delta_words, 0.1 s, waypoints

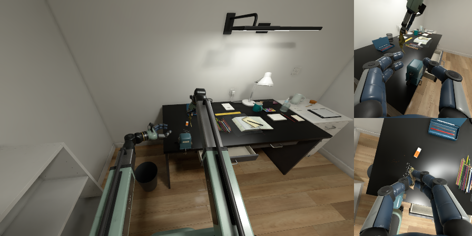R 116 530 785, -10 89 45, 92 -9 38, 0, tips 0 -7 146, 12 6 148, -12 5 147. L -66 544 604, 82 15 55, 55 0 -83, 40, tips 0 29 146, 12 -28 146, -12 -28 146. Camera 1535, 0 60 80, 100 0 0

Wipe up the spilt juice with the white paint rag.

R right 63 up 29 near 39 tipnear 4 ccw 7 tipright 3t500512494i500490495m500491496 L right 72 down 6 away 40 tipnear 1 tipleft 1 close 1t500500500i500500500m500500500
